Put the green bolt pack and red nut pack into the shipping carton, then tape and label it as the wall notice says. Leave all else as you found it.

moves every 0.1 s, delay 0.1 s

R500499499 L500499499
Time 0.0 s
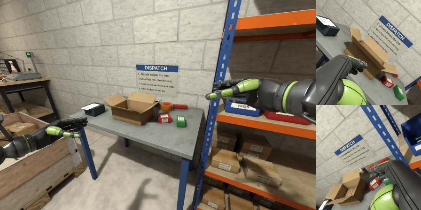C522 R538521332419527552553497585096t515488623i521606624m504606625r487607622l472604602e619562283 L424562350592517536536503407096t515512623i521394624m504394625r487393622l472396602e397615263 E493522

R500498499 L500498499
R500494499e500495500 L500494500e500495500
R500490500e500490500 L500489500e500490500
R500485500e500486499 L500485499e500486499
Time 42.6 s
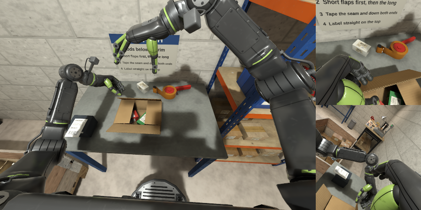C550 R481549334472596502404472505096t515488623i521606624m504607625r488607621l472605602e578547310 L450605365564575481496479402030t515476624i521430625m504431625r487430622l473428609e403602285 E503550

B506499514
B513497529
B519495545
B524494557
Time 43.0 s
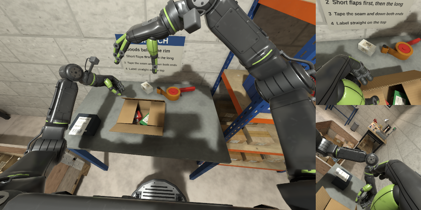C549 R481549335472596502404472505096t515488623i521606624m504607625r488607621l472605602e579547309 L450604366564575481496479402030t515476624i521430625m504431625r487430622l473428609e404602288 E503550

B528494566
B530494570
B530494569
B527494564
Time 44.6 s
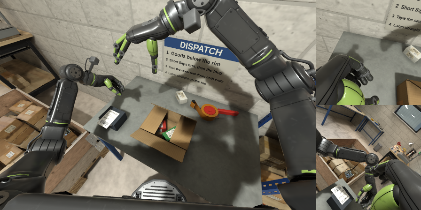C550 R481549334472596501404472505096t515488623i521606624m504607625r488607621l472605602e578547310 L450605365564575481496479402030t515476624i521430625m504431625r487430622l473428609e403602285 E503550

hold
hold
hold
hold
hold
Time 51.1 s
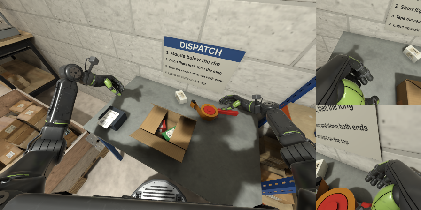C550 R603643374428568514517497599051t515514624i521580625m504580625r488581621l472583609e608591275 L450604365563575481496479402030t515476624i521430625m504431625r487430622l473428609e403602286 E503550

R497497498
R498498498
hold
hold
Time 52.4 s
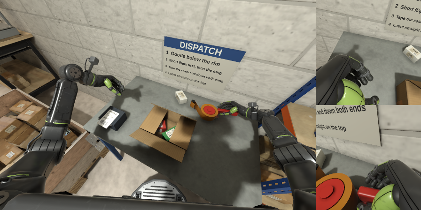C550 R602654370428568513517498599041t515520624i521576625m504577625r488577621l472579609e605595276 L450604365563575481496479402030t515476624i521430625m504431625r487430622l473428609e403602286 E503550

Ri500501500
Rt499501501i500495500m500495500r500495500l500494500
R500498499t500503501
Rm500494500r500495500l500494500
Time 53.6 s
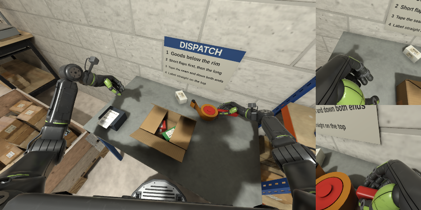C550 R602654369428568514517498599021t515529625i521567626m504563626r488563622l472563609e604595276 L450604365563575481496479402030t515476624i521430625m504431625r487430622l473428609e403602286 E503550

Rt504536483i499481493m500488495r500495498
Rt505540479i499481492m501487494r501493497
Ri500481493m501486494l500498500
hold
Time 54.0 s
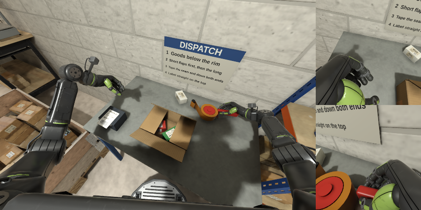C550 R602654369428568513517498599016t515532624i520563624m504563625r487562622l473562609e604595276 L450604365563575481496479402030t515476624i521430625m504431625r487430622l473428609e403602286 E503550

Rr500494498
Rl500498500
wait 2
R496484501500496500500
R493471503500492500500
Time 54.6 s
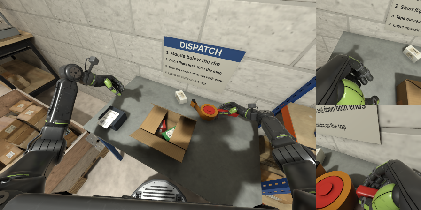C550 R602654369428568513516498599016t516532624i522563625m504562625r487561622l472560609e604595276 L450604365563575481496479402030t515476624i521430625m504431625r487430622l473428609e403602286 E503550

R490463504500490501500
R487461503500490501500
R485457502500490501500e508483505
R483455502500490501500e507481505
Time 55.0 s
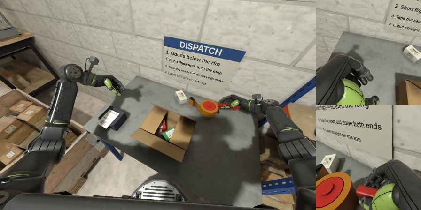C550 R598639371427569503502498600015t517532624i522564625m504562625r487561621l472559609e607590277 L450604365563575481496479402030t515476624i521430625m504431625r487430622l473428609e403602285 E503550

R481454502500490501500t502538480i498480492
R480454502500490501500
R479454502500490501500
R479454502500490501500
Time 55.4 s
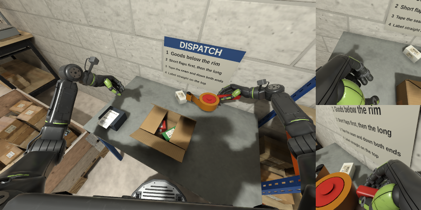C550 R590621372428569492487498599015t516532624i519564625m504562625r487560621l472559609e610583279 L450605365563575481496479402030t515476624i521430625m504431625r487430622l473428609e403602285 E503550

R480454502500489501500
R481458501500490501500
R488473500500494501500
R495489499
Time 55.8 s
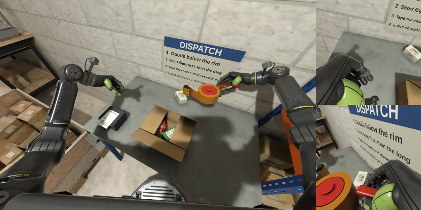C550 R582604373430569481472498596015t516533624i519564625m504562625r487560621l472559609e609576285 L450605365563575481496479402030t515476624i521430625m504431625r487430622l473428609e403602285 E503550

hold
hold
R500498498500500502500 B499502499
B498508498
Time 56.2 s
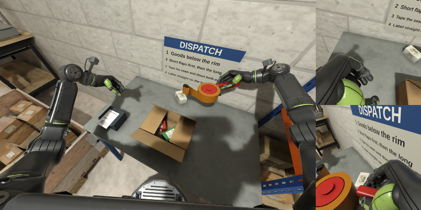C550 R582603373430569481471498596015t516533624i519564625m504562625r487560621l472559609e608575286 L450605365563575481496479402030t515476624i521430625m504431625r487430622l473428609e403602285 E503550

R498497498499500501500t501538480i501479492 B496517495
B495527492
B493536490
B491543488
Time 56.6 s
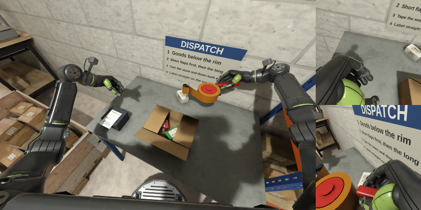C550 R581603373429568480471498596015t516532624i521563625m504562625r487560621l472559609e608575286 L449604365563575481496479402030t515476624i521430625m504431625r487430622l473428609e402602285 E503550

B490550486
B489555484
R500498498 B488560483
B488563482
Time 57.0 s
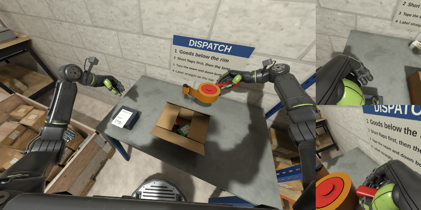C550 R582603373429568480471498596015t516532624i521563625m504562625r487560621l472559609e611575287 L450605365563575481496479402030t515476624i521430625m504431625r487430622l473428609e405602285 E503550

B488565481
B487566481
B487565481
B488564482
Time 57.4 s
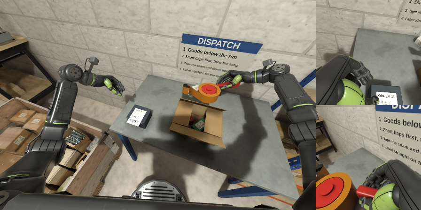C550 R582603373429568480471498596015t516532624i521563625m504562625r487560621l472559609e611575287 L450605365563575481496479402030t515476624i521430625m504431625r487430622l473428609e406602285 E503550

B488560483
B489556484
B490550485
Rt500538480i499480492r501494498 B491544487
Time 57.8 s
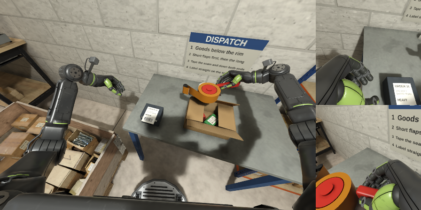C550 R582603373430568481471498596015t516532624i521563625m504562625r487560621l472559609e609575286 L450605365564575481496479402030t515476624i521430625m504431625r487430622l473428609e403602285 E503550

B492536490
B494528492
B496519495
B498510497
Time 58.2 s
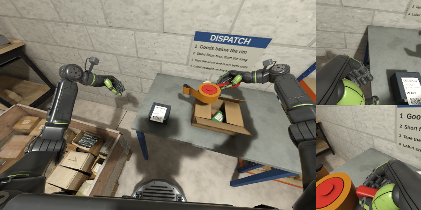C550 R582603373430568481472498596016t516532624i521563625m504562625r488560621l472559609e610575287 L451605365564575481496479402030t515476624i521430625m504431625r487430622l473428609e405602286 E503550

hold
hold
hold
hold
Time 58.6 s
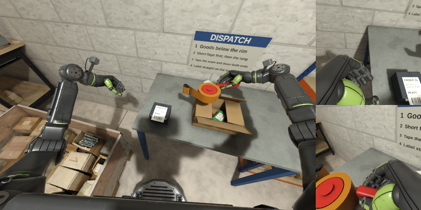C550 R582603373429568480472498596016t516532624i521563625m504562625r488560621l472559609e608575286 L450605365563575481496479402030t515476624i521430625m504431625r487430622l473428609e403602285 E503550

hold
hold
hold
hold
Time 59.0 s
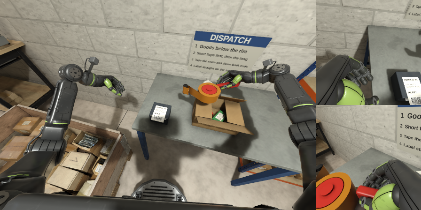C550 R582603373429568480471498596016t516532624i521563625m504562625r488560621l472559609e608575286 L450605365564575481496479402030t515476624i521430625m504431625r487430622l473428609e403602285 E503550

hold
R502492497502501502500 L520497491501501500500t500512500i500488500m500487500r500488500l500488500
R503486495505503503500 L540496483502502501500t500524500i500476500m500481501r500477500l500479499
R507482493506504503500 L554495478503503501500t500533499i500471500m500472501r501472501l499475495
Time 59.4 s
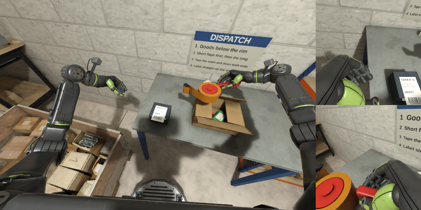C550 R583601372429568483473495596016t516532624i521563625m504562625r488560621l472559609e609576285 L456604362563575481495480402044t515482624i521424626m504424626r487423622l472421610e404603285 E503550

R510480491505504504500 L560495477503503501500i500479499m500475500r501478500l500483494
R513477491505503504500 L562497478502503501500t500513498i500490499m500482499l500489494
R514475492507502502500 L561497480502503501500i500494498r500492499l500493496
R515473491509500497500 L561498480503503501500l499494497
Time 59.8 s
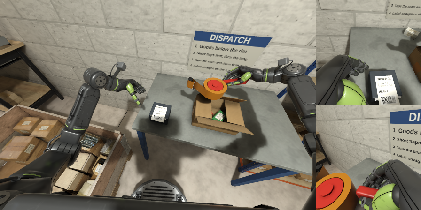C550 R587593370425566493478486596016t516532624i521563625m504562625r488560621l472559609e614576278 L481603354561577481491484402096t515511623i521397625m504395626r488397622l473400605e412608287 E503550

R515473490511498493500 L561499479503503500500
R516473489512497491500 L561500479504503500500i500497499
R517474489511496490500 L561500479504503500500e533502508
R519474489511496489500 L561501479504503500500e521491515
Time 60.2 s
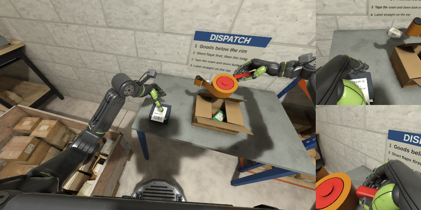C550 R595583367434575502473473592016t515532624i521563625m504562625r488560621l472559609e618573273 L508603345559579483487489402096t515512623i521397625m504393626r488393622l472396602e427611290 E503550

R519475489511496489500 L560503480505504499500e514484520
R519478488510497488500 L559507480506504499500e523490514
R520479488510497488500 L559509480506504498500e537500504
R521480487510496488500 L560512481507504498500e542505496
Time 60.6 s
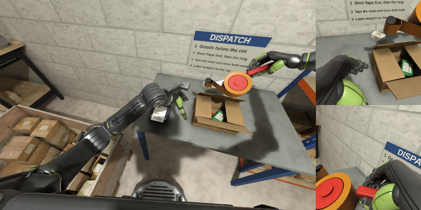C550 R604574363448585512462464585016t515532624i521563625m504562625r488560621l472559609e621568270 L535605336559579485481496402096t515512623i521395625m504393626r488393622l472395602e436607296 E503550

R521482487509496487500 L559516483507504498500e539503495
R521485488508496487500 L556520488508504497500e529493504
R520487488507495487500 L548525494508504497500e519483513
R519490488507495486500 L528535502505503498500e506482515
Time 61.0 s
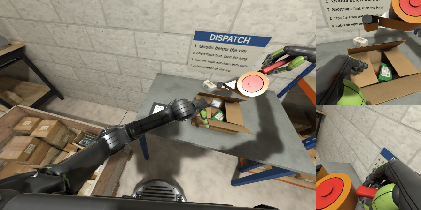C550 R613569359463590521451462578016t515532624i521563625m504562625r488560621l472559609e623564267 L557612331561579489475506403096t515512623i521395625m504393626r488393622l472395602e452607297 E503550

R518492488507495486500 L509539509503501499500e498489510
R517495488507495486500 L501521520503499498500e498486512
R517497488506494486500 L503495528505499497500e502475518
R517501488505494486500 L506477531509500496500e504466522
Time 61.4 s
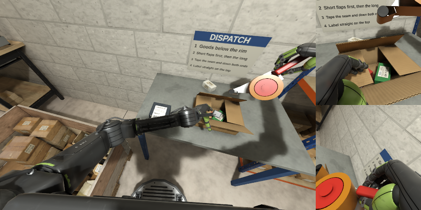C550 R624567355483594530436466569016t516532624i521563625m504562625r488560621l472559609e625561263 L567624336563578493473513405096t515513623i521395625m504393626r488393622l472395602e453600302 E503550

R516504489505494486500 L506474532512500495500e504465521
R514507491505494486500 L506478534514500494500t498493503e505476513
R512508492504493486500 L506484534515500493500t497492503e507492503
R511510491503493485500 L505490532516500493500t497492503e509501498
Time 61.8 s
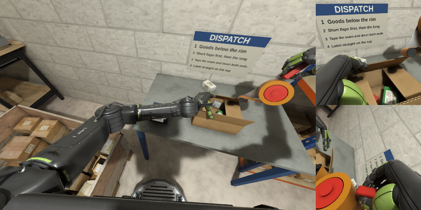C550 R632570351500593536423477560016t516532624i521563625m504562625r488560621l472559609e627560260 L571614350568573506474532409096t517516622i521395625m504393626r488393622l472395602e454587311 E503550

R509512491503492485500 L504496529515501493500t497494502e511508494
R507514491504492486500 L504507528508502492500e516512490
R505515492504492486500 L504518528499503493500t497494502
R504516493503491486500 L502524522491503496500
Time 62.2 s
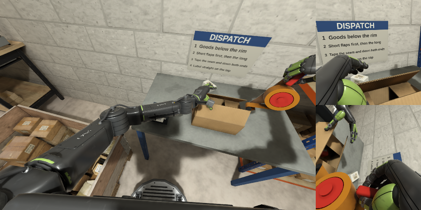C550 R636576348515589543413491549016t516532624i521563625m504562625r488560621l472559609e628560254 L574615362576563514476547415096t517513623i521395625m504393626r488393622l472395602e458589309 E503550

R502519494502491486500 L501525514486502498500t497490503i500505501m500506500r500506500l500504502
R500521495501491487500t498539480m500488495 L500523508484501499500t497486502i500512501m500512500r500512500l500509505
R499519496502490487500 L500519504485500500500t497486500i500511500
R497517497502490488500 L499518499490500499500t497488500i500508499m500511500r500511500l500496498
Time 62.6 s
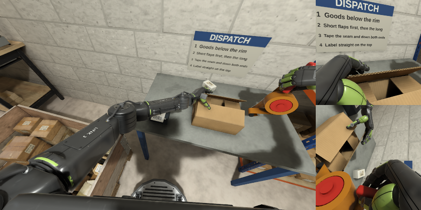C550 R638585347527583549407508537015t517532624i521563625m504561625r488559621l472559609e630560249 L575625367578563497473529408088t519507625i521405627m504402626r488402622l472401605e466584309 E503550

R495516497502492489500 L498520494495500498500t496488500i500507499m500510500r500510500
R495514498502493490500 L497522490497500498500t496492501i500504500m500504500r499499500
R494512498501493492500 L498522489t496497500i501500500r498500500l499500500
R495509499501494494500 L499517491498499500500t496491500i500504500m500502499l500501500
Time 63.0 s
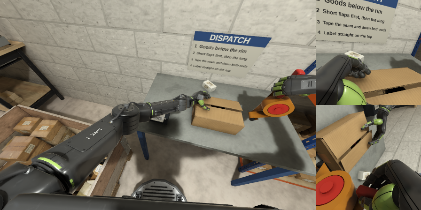C550 R637593347533577555406522526015t517532624i521563625m503561625r488559621l472559609e631560245 L575631366579560492473522406066t519493625i521413625m504411626r490404621l472396602e470584308 E503550

R496508500501496495500 Lt495493499r497503501l500499500
R498504500501498496500t497538480 Lt494492500i500506500m500505500r497504501
Lt494492500i500505500m500504500r497504501
R499498499 Lt494492500l500501501
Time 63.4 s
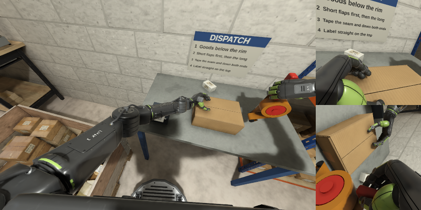C549 R636596347535574558406527521015t516532624i521563625m503561625r488559621l472559609e631560245 L575633365580560492474522406055t522486624i521418625m504415625r490400620l472395601e470586307 E503550

Lm500502500
R497499500500500501500 Lt493501500i500499500m500499500
R489506501502502506500 Lt493505500i500497500
R481513503504504512500 Lt493506500i500496500
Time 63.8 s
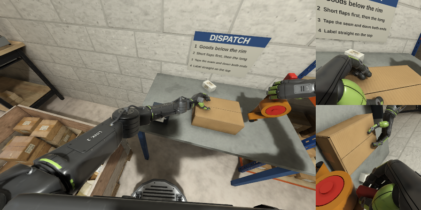C549 R635596347533574558406525522015t516532624i521563625m503561625r488560621l472559609e631560245 L575633365580560493474523406048t522481624i521420625m504416625r491401620l473395602e470587307 E503550

R483511504505504515500 L499508497t493507500m500499500
R490503504505504515500 Lt493507500i500498500
R496499502505506515500 Lt493508500m500499500
R498498501505507515500 Li500499500
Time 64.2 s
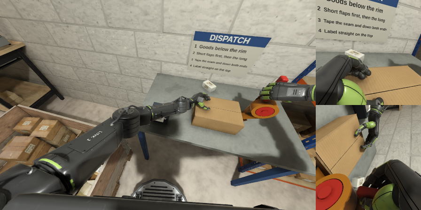C549 R629601349521576561404503529016t513531624i521562625m503562626r488562622l472562610e631561242 L575633366580560493474523406052t522483624i521416625m504415625r491402620l473395602e470587307 E503550

R500497501505507514500i499484494l502494498 Li500499500
R499496501505506513500t504541481i499487495m502489495 Lt493508500
R497496500504504510500t506543480i499491496
R496495500503502508500t508544480i499493497m501492496l501494499
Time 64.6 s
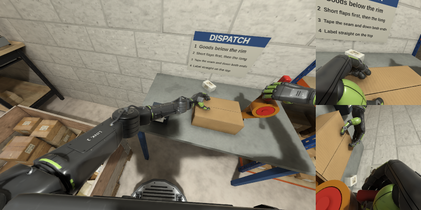C549 R630601349515575564409485538016t508526624i521556623m504559625r488562622l472564610e631559239 L575633366580560493475523406053t522483624i521415625m504415625r491402620l473396602e469587307 E503550

R495495501m500494497
Rt510546479i499495498r501492497l500494499 Lm500499500
Rt511546479
Rl500493498
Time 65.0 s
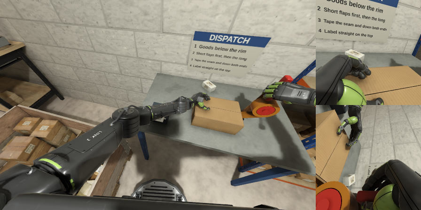C549 R630600349514575565410483540016t508526624i521555623m505558625r488562622l472564610e631557238 L575632366580560493475523406054t522484624i521415625m505415625r491402620l473396602e469587307 E503550

R494495501t512546479i500495498
R491487502501499502500 Li500499500
R487478503500499500500t513546478i500496498l500494499
R482476504499499497500l499494499
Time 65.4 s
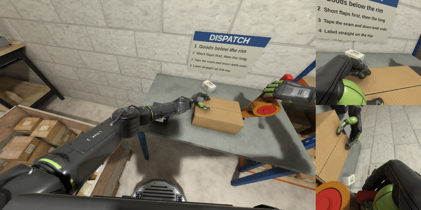C549 R629597349516575564409486539016t508526624i521555623m505559625r488562622l472564610e631557238 L575632366580560493475523406054t522484624i521415625m505414625r491402620l473396602e469587307 E503550

R477479506498499495500t514546478
R471483507496498491500l499493499e499508511
R467487509495498487500t514546478e498511517
R464494510495498485500t514546478l500493499
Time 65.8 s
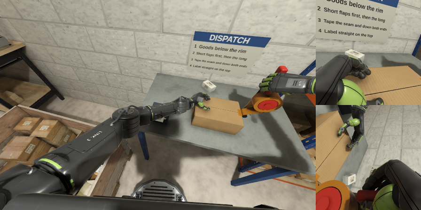C549 R621590351528574561408504538016t510527624i521557623m505559625r488562622l471564610e631557241 L575633366580560493475523406054t522484624i521414625m505414625r491402620l473396602e469587307 E503550

R464501510495498485500i499492497
R466503509495498486500l500495499
R468504508495498487500t512544478
R470505508496499489500
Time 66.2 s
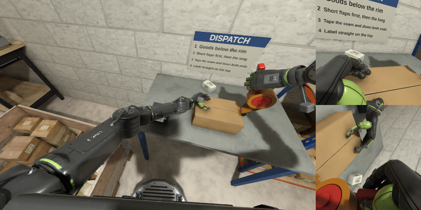C549 R609590355546570555411531534016t512528624i520559623m505560625r488561622l471562610e629564252 L575633366580560493474523406054t522484624i521414625m505414625r491402620l473395602e470587307 E503550

R470506508496499491500t512544478m499492497
R467507508496499492500t511542479i500487496m500490496 Lr497503501
R466507509497498494500m500490496l501497499 Lr497503501
R477505506498499497500i500485495r500493497
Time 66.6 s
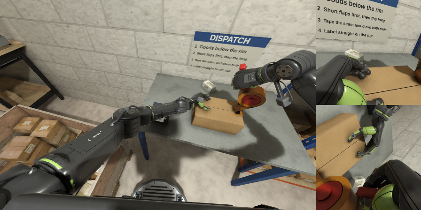C549 R597590358555564553417547530016t515531624i520562625m504561626r488560622l471560609e624569265 L575633366580560493474523406054t522484624i521414625m505414625r491401620l473395602e471587307 E503550

R491504502
hold
hold
L498495489499501501500t493509500m499499500r498503501l499501501
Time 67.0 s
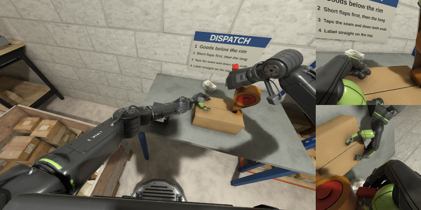C549 R593591359557563552418549529016t516531624i520562625m504561626r487560621l472560609e622570270 L576633366580560493474523406054t522484624i521414625m505414625r491401620l473395602e471587307 E503550

L497485479500501500500t493512500i500497500m499496500r498504501l499504502
Rt508541479r501493497l501497499 L498488465506501498500t495513500i500494500m500494500r498504501l500508504
R496503499 L500498454511501497500t499508500i500493500m500494500l500506503e478546476
R484503500500500500500 L500505450514500496500t500505500l500504502e486549466
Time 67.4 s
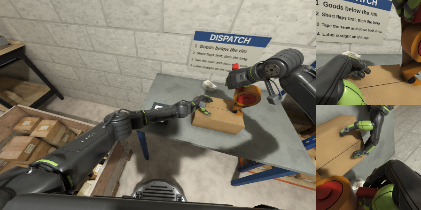C550 R593591359557564552418549529016t515531624i520562625m504561626r487560621l472560609e621570269 L575629354580559495474528408072t515496624i521410626m504409625r488405622l472401605e461592306 E503550

R471503502499500498500 L501508451515500496500l500503502e491544463
R463504505498500498500 L500510459513500496500e496535466
R461504507498500498500 L499513469509500497500e499525472
R461504508499500498500 L499516480505500498500e502515480
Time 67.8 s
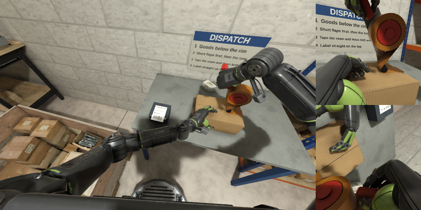C550 R581591361559562551420553528016t516531624i520562625m504561626r488560621l472560609e617572277 L575633337584555507476547415078t515500624i521407626m504407625r487406622l473406607e456611292 E503550

R461504509499500499500 L499517488e503509487
R460503510499500499500 L499514493500501500500l499500500e502504493
R457504510 Lr499505500
R456503511500500500500 Lr498508501l496505503
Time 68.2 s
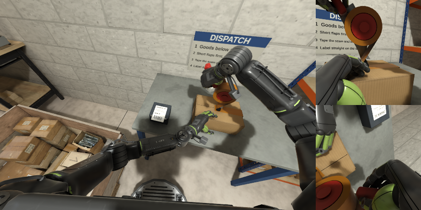C550 R565593365562560550423557526016t516531624i520562625m504561626r488560621l472560609e607574289 L575637333584553510477552418078t515500624i521407625m504407625r489400621l475401605e457615286 E503550

R457503512500500500500t507540480l502497499 Lr498509501l496506503
R459503511500500500500 Lr498510501l495507504
R462503510 Lr498512502l495508504
R469502508500500501500 Lr498513502l495510504
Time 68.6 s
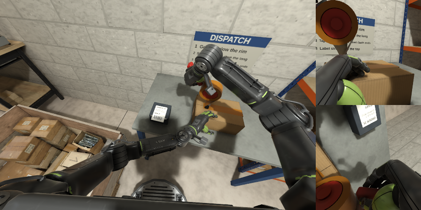C550 R548593370563559550424560526016t515530624i520562625m504561626r488560621l472560609e593574300 L575637333584553510477553418078t515500624i521407625m504407625r488400620l474400605e457615286 E503550

R475502506500500500500 Lr498514502l495510504
R480501503498499496500 Lr498514501l495510504
R483501502496497492500 Lr498515501l495510504
R486500501495497490500 Lr499516501l495511504
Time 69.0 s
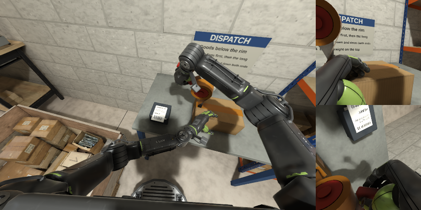C550 R538594372566557549428565523015t517532624i520563625m504561626r488560621l473559609e582572306 L576636333584553510477553419078t515500624i521407625m504407625r488402621l473402606e457615286 E503550

R489499500495497490500t504538481i500481493m501488495l500499500
R492499500495498491500i500478492m501487494 Lr499517501l496511504
R494498500496498492500t500535482i500476491 Ll495509503
R493498500497498495500e489491505 Lr499517501
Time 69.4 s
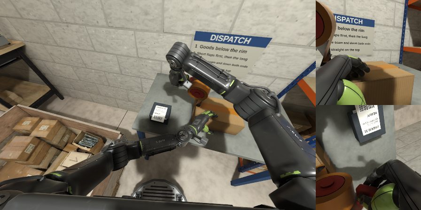C550 R534594372573550547438577514014t521535623i520566626m505561626r488557620l473558608e574569309 L576636333584552510477553419078t515500624i521407625m504407625r488403621l473403606e457615286 E503550

R490498500499499497500e490488505 Lr499518501
R482501501t497535482e485490505
R475505501500500499500e477495505 Lr499518500
R481512498499500497500t494535482i500475490r500499500 Lr499518500l496513504
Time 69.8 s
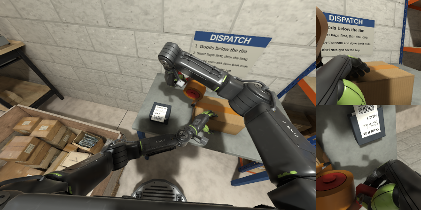C550 R528595373574548547440579512014t523534623i520566626m505560626r488554619l473558608e568565311 L576636333584552511477554419078t515500624i521407625m504407625r488404621l472404606e457615286 E503550

R493518494498499494500 Lr499519500l495509503
R504515492495498489500 Ll496513504
R508507493491496484500t493535482 Ll495509503
R506502494488494482500 Ll496514504
